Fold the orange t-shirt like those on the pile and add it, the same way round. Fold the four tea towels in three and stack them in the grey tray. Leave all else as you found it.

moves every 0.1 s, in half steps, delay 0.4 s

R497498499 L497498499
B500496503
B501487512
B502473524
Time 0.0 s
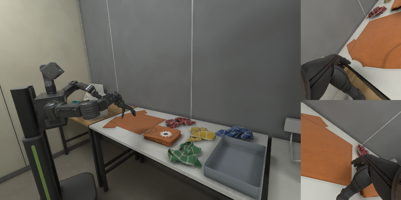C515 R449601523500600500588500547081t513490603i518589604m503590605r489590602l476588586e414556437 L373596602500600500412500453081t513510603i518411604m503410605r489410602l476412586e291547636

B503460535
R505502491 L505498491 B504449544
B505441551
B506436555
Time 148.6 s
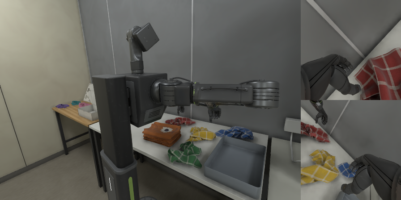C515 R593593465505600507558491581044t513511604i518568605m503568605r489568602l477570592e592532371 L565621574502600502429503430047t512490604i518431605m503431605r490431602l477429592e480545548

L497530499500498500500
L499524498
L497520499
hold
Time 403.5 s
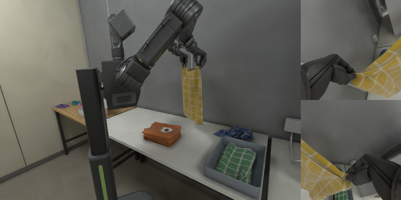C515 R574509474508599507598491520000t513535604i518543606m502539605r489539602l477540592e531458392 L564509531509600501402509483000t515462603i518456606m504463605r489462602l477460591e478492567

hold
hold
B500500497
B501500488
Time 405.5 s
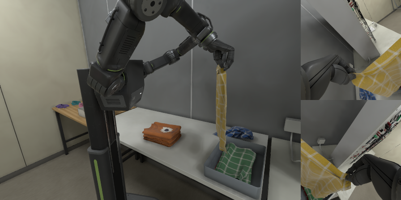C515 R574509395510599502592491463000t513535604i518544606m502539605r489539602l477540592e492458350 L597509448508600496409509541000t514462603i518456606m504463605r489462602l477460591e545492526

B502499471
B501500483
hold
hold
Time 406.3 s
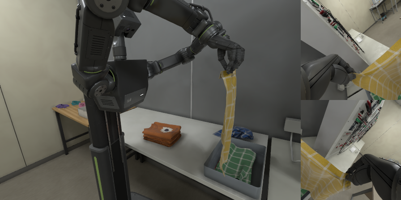C515 R564509372510599500584491447000t514535604i518544606m502538605r489539602l477540592e476458343 L597509420507600495418509556000t514462603i518456606m504463605r489462602l477460591e560492506

hold
hold
hold
hold
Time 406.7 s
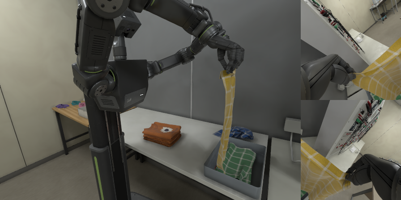C515 R564509372510599500584491447000t514535604i518545606m502538605r489539602l477540592e476458343 L597509420507600495418509556000t514462603i518456606m504463605r489462602l477460591e560492506

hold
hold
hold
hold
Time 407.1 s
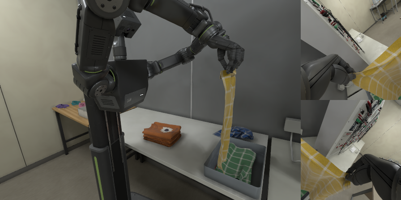C515 R564509373510599500584491447000t514535604i518545606m502538605r489539602l477540592e476458343 L597509420507600495418509556000t514462603i518456606m504463605r489462602l477460591e560492506

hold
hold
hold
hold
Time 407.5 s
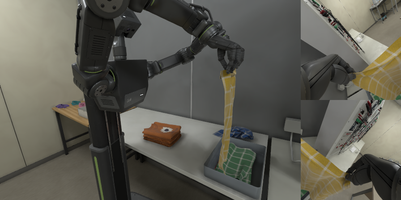C515 R564509373510599500584491447000t514535604i518545606m502538605r489539602l477540592e476458343 L597509420507600495418509556000t514462603i518456606m504463605r489462602l477460591e560492506

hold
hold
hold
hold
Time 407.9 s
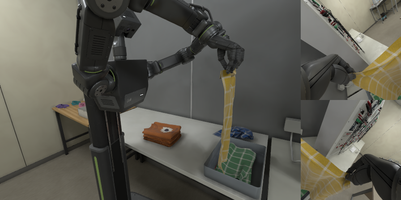C515 R564509373510599500584491447000t514535604i518545606m502538605r489539602l477540592e476458343 L597509420507600495418509556000t514462603i518456606m504463605r489462602l477460591e560492506

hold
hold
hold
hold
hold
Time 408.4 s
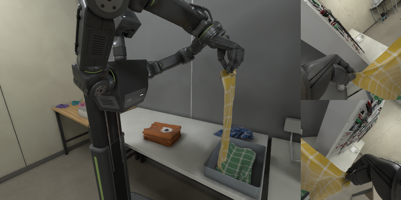C515 R564509373510599500584491447000t514535604i518545606m502538605r489539602l477540592e476458343 L597509420507600495418509556000t514462603i518456606m504463605r489462602l477460591e560492506

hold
R503500503500502500500 L505500502500502500500
R511502504 L514500502e498496501
R519504509500504500500 L525500506500504500500e496490502
R526506510500504500500 L532500508500504500500e494482501
R532506512500504500500 L539500509500504500500e494482501
R534506513500504500500 L543502509500504500500e498490496
R537506514499504498500 L548502509499504498500
R540508515499504498500 L551502510499504498500
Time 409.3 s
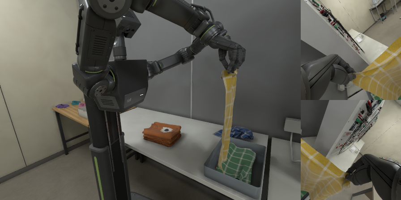C515 R566509373510599500584491446000t514535604i518545606m502538605r489539602l477540592e478458344 L599509421507600495418509557000t514462603i518456606m504463605r489462602l477460591e560491506

R541508514499504498500 L553502511499504498500
R544508515500504500500 L553502511500504500500
R544510515500504500500 L553502511500504500500
R541510514502504499500 L552502510500504500500
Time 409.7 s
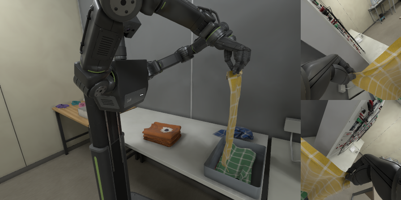C515 R573511376510600499582491444000t514535604i518545606m502538605r489539602l477540592e485460349 L607510422507600495420509559000t514462603i518456606m504463605r489462602l477460591e559490506

R539510513501504497500 L551504510501504497500
R536510512501504497500 L548504509501504497500
R535510511499504498500 L543502507501504497500
R531510510499504498500 L538504507500504500500
